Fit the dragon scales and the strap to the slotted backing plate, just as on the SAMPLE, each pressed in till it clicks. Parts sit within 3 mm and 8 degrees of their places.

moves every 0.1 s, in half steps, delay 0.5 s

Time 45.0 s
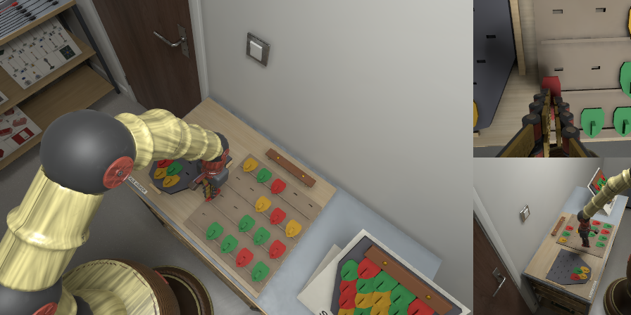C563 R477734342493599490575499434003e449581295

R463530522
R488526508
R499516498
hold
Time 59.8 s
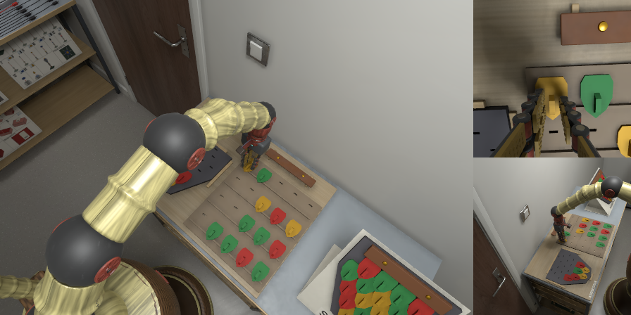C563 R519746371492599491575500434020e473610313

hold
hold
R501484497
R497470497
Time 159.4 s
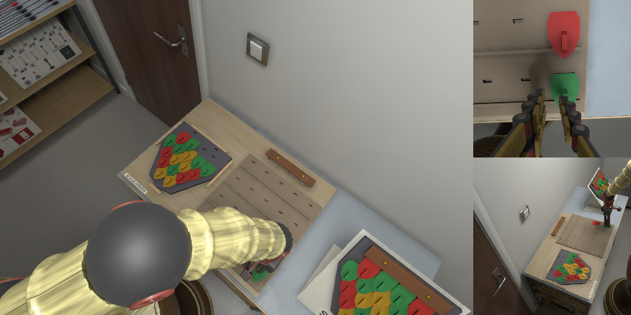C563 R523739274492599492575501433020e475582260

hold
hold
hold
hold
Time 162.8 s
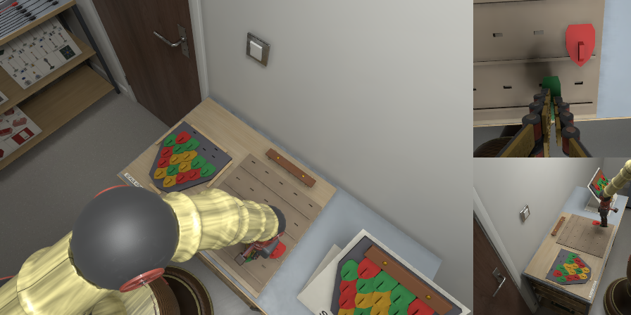C563 R515734291493599490574499433003e468579269

R447498603
R448498605
R447498603
R447498603
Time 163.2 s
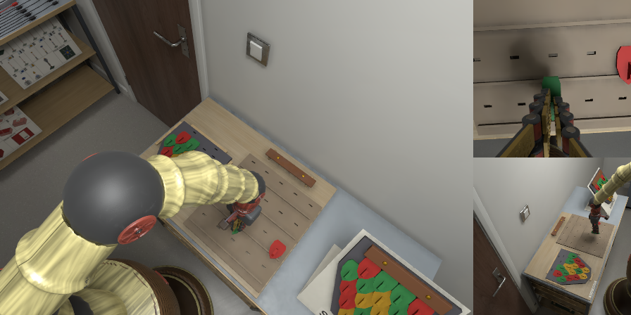C563 R503734316493599490574499433003e463580280

R449500603503498501500
R450498604
R449498603
R449498603
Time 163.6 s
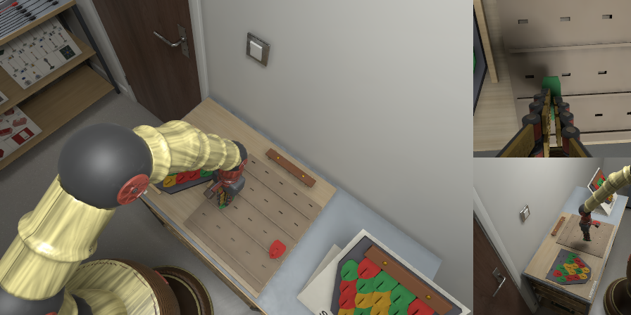C563 R494734336493599490574499433003e457583291

R449500603
R448504601
R453516591
R462526577
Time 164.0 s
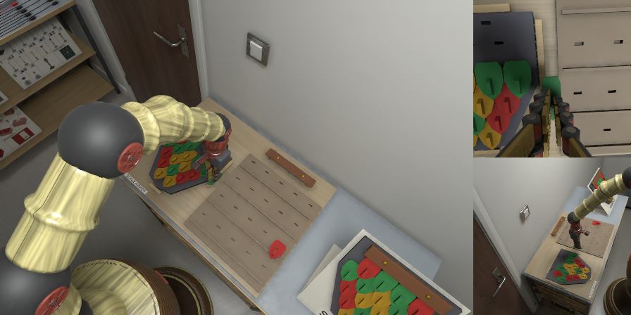C563 R483734358493599490575499434003e452587303

R477532545
R491528518
R499516498
hold
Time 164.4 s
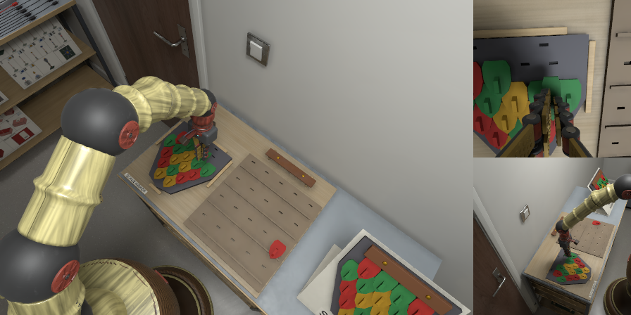C563 R473736379493599490575499434003e447595314

hold
hold
hold
hold
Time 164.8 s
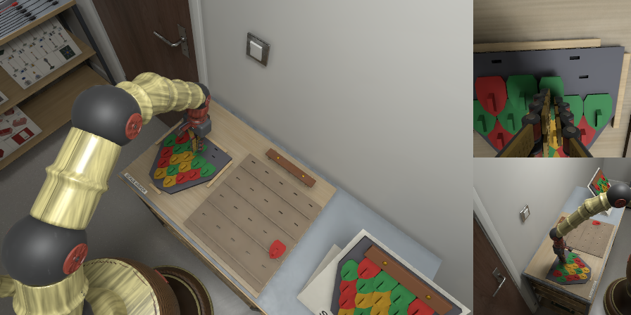C563 R469742385492599491575500434005e446601319

R503496497
R504496494
hold
hold
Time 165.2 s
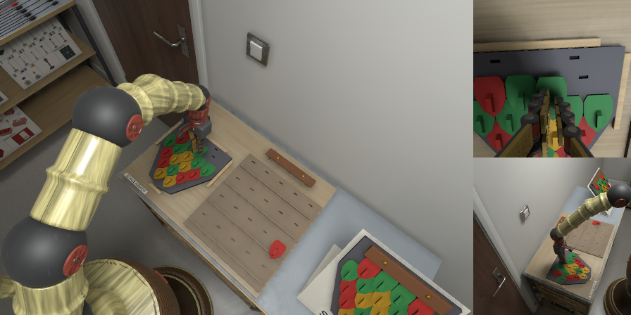C563 R469742385492599491575500434006e446601319

hold
R499498498
R499502498
R499506498
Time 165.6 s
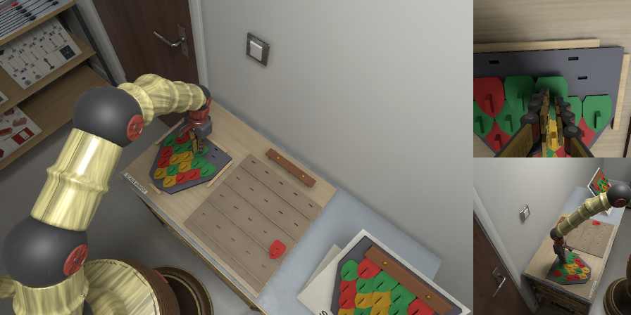C563 R470742385492599491575500434007e447601319

R499508498
R499506498
R501506497499500503500
R501506497
R501508497497500503500
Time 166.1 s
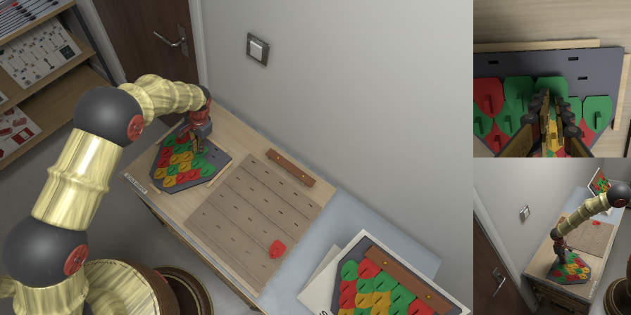C563 R470743385492599491575500434007e447601320

R499510496
R499514496497500503500
R499516496
hold
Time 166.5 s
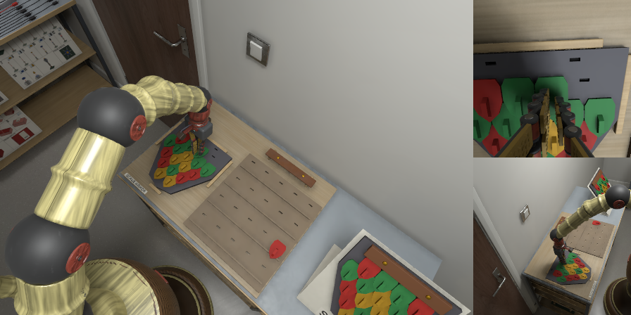C563 R470745385491599490575500434007e447603321

hold
R501504496502500499513
R499496496505500496500
hold
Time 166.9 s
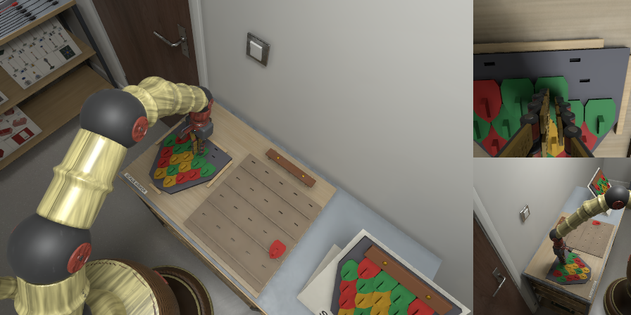C563 R470745385490599489575500434007e448605322

hold
R501494497501500497500
hold
R499496496
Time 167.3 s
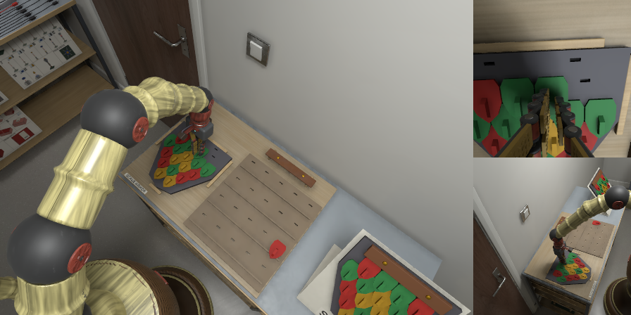C563 R470745385491599490575501434007e448604321

hold
hold
R501484496
R504470492
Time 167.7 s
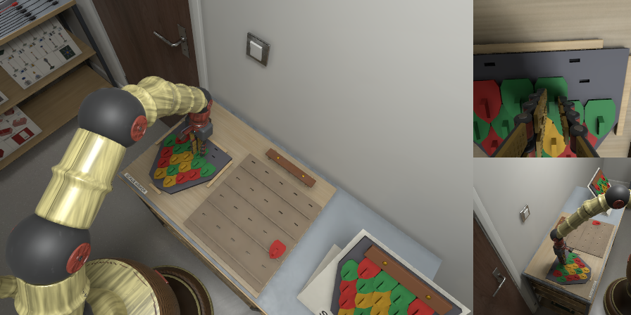C563 R470745385492599491575500434020e447603320

R521458472
R539458443
R557468421
R565482410
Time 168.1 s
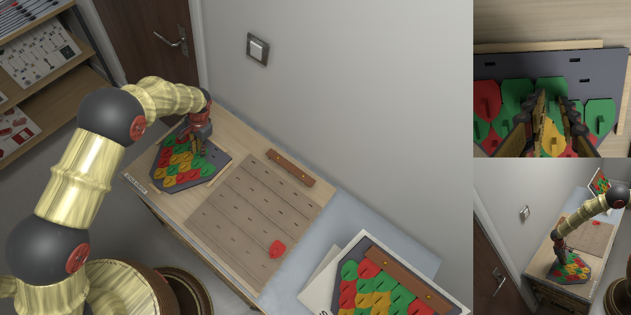C563 R470744385492599491575500434020e447602320

R568494405
R569496407
R568498405
R568498405
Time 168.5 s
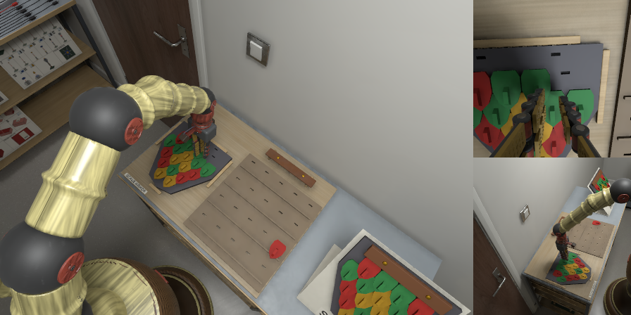C563 R479737373492599492575500434020e450594312

R570496404
R570496404
R570496404
R568498405
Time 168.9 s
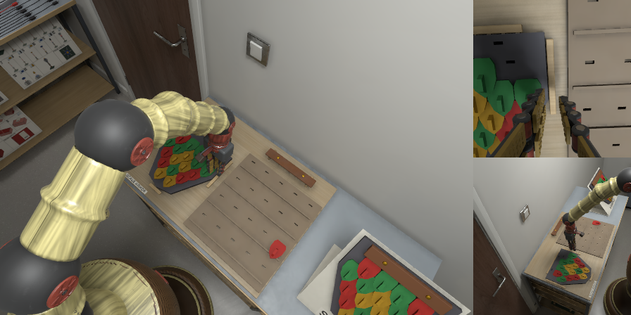C563 R491737356492599492575501434020e457590302

R569498407
R569498407
R571496406
R570496404
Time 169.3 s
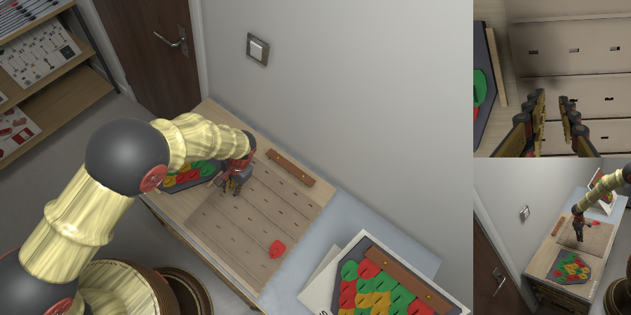C563 R508737333492599492575501434020e465587292

R571498406
R569500407
R563506415
R554512426
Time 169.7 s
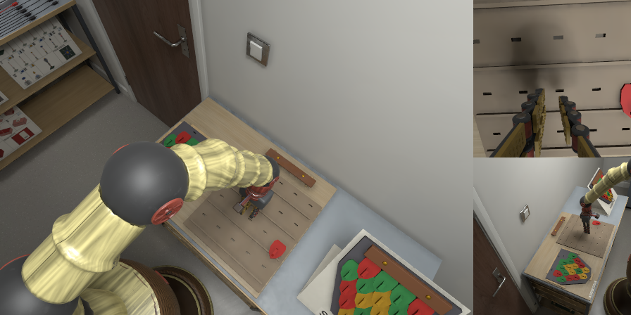C563 R520737316492599492575501434020e472586282

R535520453
R516522478
R503514495
hold
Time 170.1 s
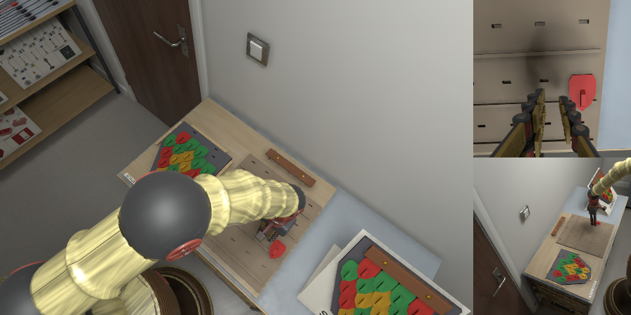C563 R534737297492599492575501434020e480587272

hold
R497496499500500500500
hold
hold
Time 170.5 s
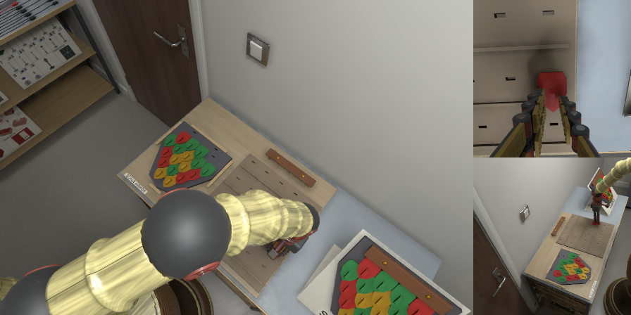C563 R539742290492599491575500434020e484591269

hold
hold
R496496501
R494496502
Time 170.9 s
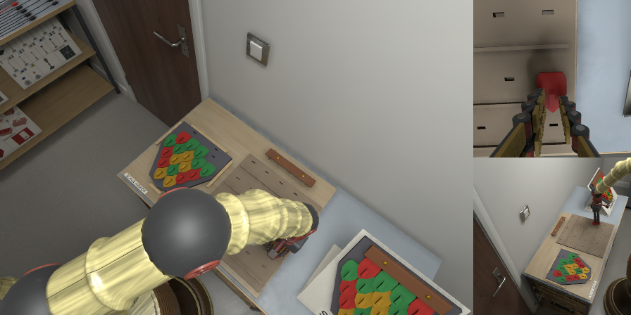C563 R539742290492599491575500434020e484591269

hold
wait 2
R500506500
R502516499500498500500
R502518499
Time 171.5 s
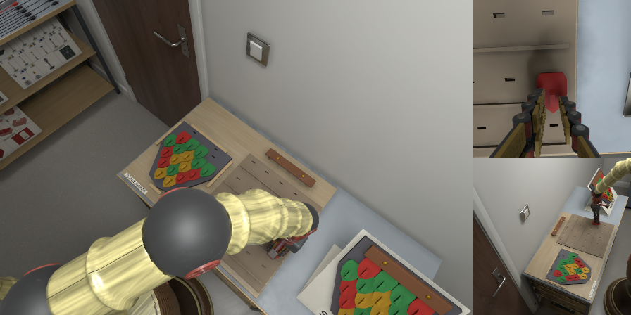C563 R539742290492599491575500434020e484591270

R500512500500500500480
R498506501
hold
R497498499
R497498499
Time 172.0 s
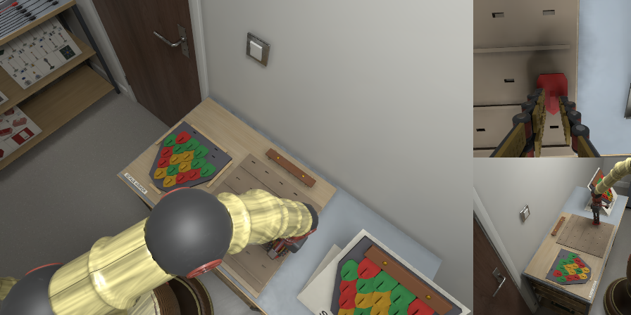C563 R539744290492599491575500434020e486593270

hold
hold
hold
hold
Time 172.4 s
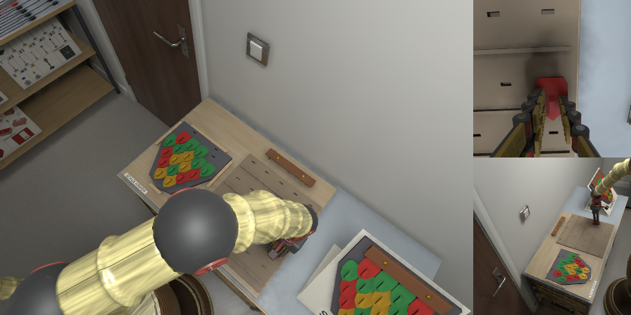C563 R540746291492599491575500434020e487594271

R498484501
R496470501
R489450512
R477440526
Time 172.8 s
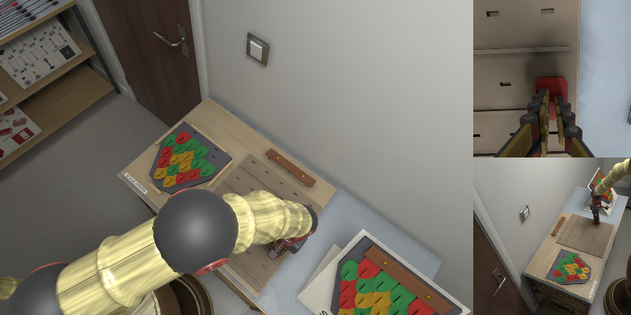C563 R540746290492599491575500434007e487594271

R458450553
R443472577
R434490590
R434494590
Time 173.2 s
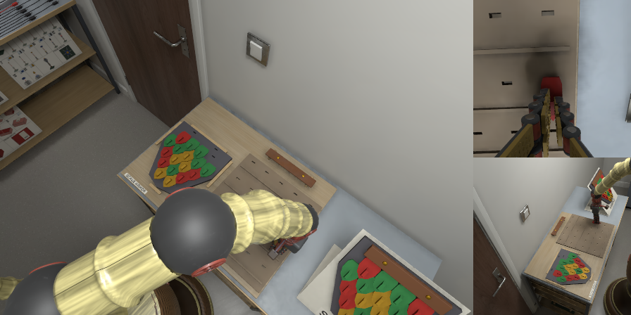C563 R539743291492599491575500434004e484590270

R434496588
R434496588
R434498588
R434498588
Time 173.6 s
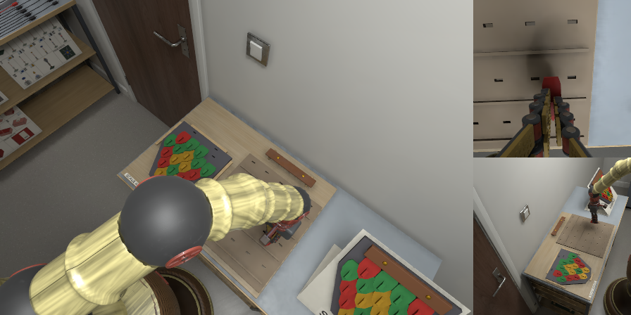C563 R531734303492599491575499434003e476586276

R435498590
R435498590
R436498590
R436498588
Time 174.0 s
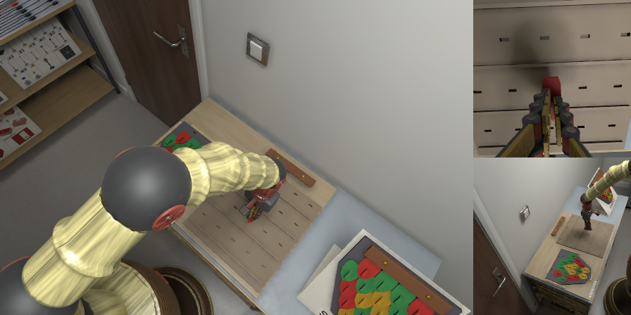C563 R517734322492599490575499434003e469586286

R436498588
R436498588
R436500588
R438504587
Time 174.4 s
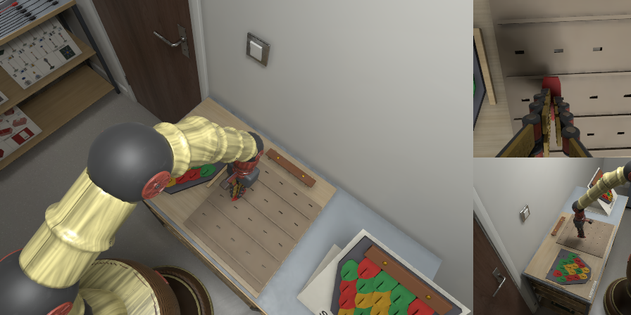C563 R502734344492599490575499434003e462588296

R445516577
R455526563
R474528536
R491524511
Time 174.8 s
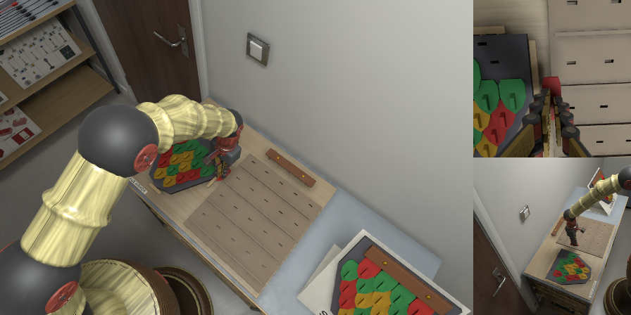C563 R490734361492599490575499434003e455591306

R499514498
R501502496502502499500
hold
hold
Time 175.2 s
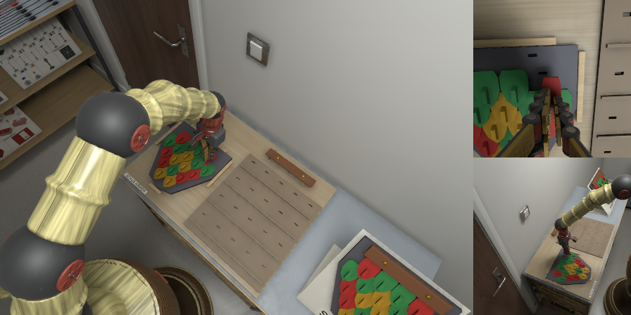C563 R479739376492599490575500434003e451598314

hold
hold
R503498497
R504498494
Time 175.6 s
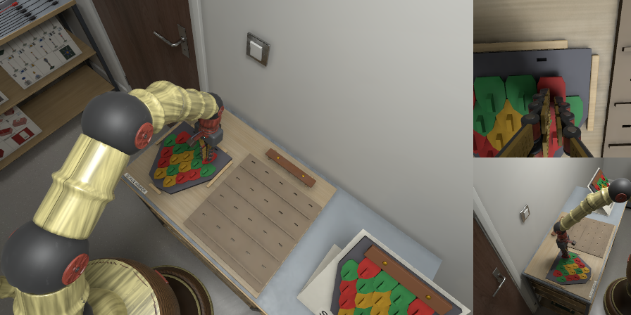C563 R479742377492599491575500433006e451599315

hold
hold
hold
hold
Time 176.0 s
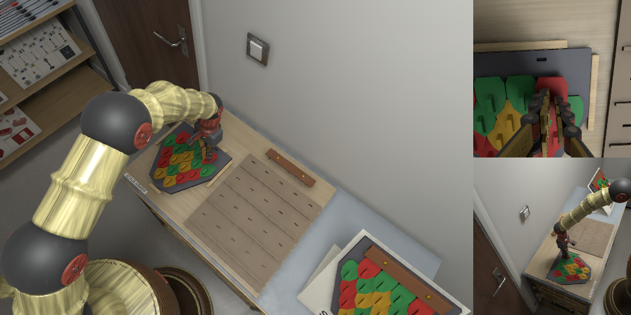C563 R479742377492599491575500433007e452599315

R499500498
R499506498
R499508498
R501508497
R501508497498500501500
R501508497
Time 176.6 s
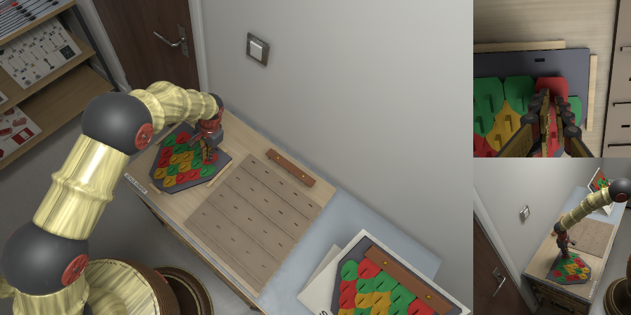C563 R479742377492599491575500433007e452599315

R499508498497500503500
R499508496
R501512496497500503500
R498516494
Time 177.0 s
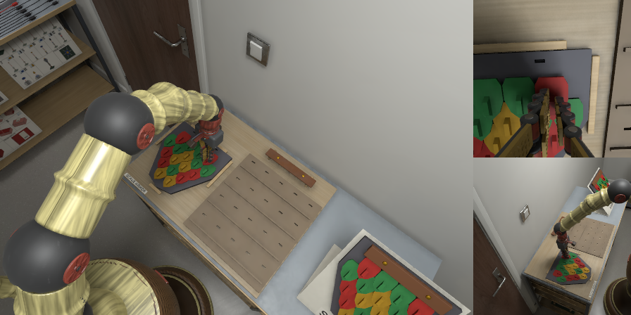C563 R479744377492599491575500433007e452601316

hold
hold
R501512496498500501513
R499506496499500498500
